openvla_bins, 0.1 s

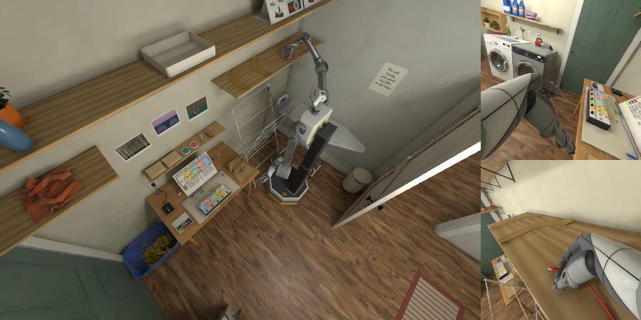R 448 -997 1808, -20 95 26, -96 -25 16, 0, tips 18 41 122, 19 61 123, 7 47 74, -11 44 65. L 187 146 1767, -75 29 60, 15 -80 58, 104, tips 9 10 133, 25 -112 135, 6 -113 135, -11 -113 131. Base. Camera 2603, 0 -55 -84

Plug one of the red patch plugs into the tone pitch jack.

128 125 119 130 125 127 0 128 128 128 128 128 128 128 128 128 128 128 128 128 128 128 128 128 128 255 128 128 128 128 128 128 128 128 128 128 128 128 128 128 128
